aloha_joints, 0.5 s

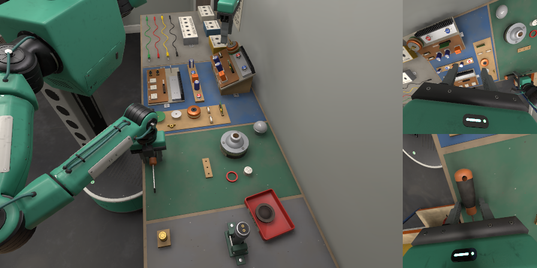R joints 68 57 -82 131 74 -91 -45, 414 -229 818, -1 -1 -100, 88 47 -1, 44. L joints 111 35 -89 98 109 -101 65, 559 143 1110, 0 0 -100, 0 -100 0, 56. Torso joints 562. Base. Camera 709 -579 1497, -19 59 -78, 95 32 0
[1.945, 0.614, -1.552, 1.715, 1.905, -1.756, 1.136, 0.51, 1.180, 0.995, -1.431, 2.291, 1.287, -1.580, -0.780, 0.40, 0.562, 0.000, 0.000, 0.000]

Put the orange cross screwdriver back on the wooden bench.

[1.946, 0.613, -1.551, 1.715, 1.906, -1.757, 1.137, 0.51, 1.341, 0.998, -1.336, 2.328, 1.509, -1.698, -0.751, 0.64, 0.561, 0.000, 0.000, 0.000]
